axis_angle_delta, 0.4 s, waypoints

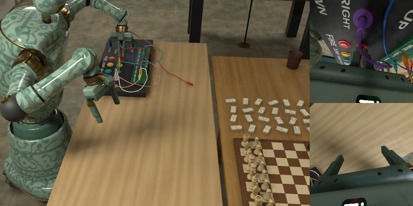R 489 -444 993, 32 -13 -94, -38 -92 -1, 110. L 435 266 818, 0 -51 -86, 100 0 0, 10. Base. Camera 716 -1503 1840, -4 80 -60, 100 6 1

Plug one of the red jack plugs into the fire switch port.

right position: 0.0 0.0 0.0
left position: 0.0 -0.1 0.0; rotation: 0.83 -0.39 0.39 0.1; gripper: 2.0
base: 0.0 0.0 0.0
